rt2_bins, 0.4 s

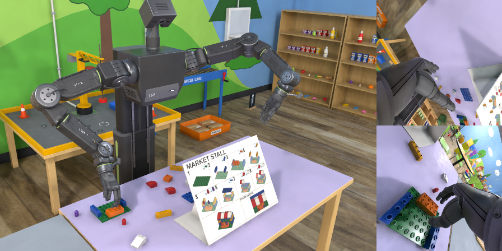R 298 -398 56, 1 -21 -98, 100 -4 2, 44, tips 12 11 104, 20 67 105, 5 67 105, -8 33 53, -18 31 49. L 496 309 301, 2 -80 -60, 53 -50 69, 81, tips 13 10 103, 18 -89 104, 3 -90 105, -11 -90 102, -24 -88 86. Base. Camera 1355 -1003 865, -67 64 -37, 68 73 3

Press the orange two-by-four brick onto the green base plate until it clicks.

0 121 126 114 155 129 127 115 128 128 128 128 128 128 128 128 128 128 128 129 128 129 128 128 128 128 128 128 128 0 128 128 128 128 128 128 128 128 128 128 128 128 128 128 128 128 128 128
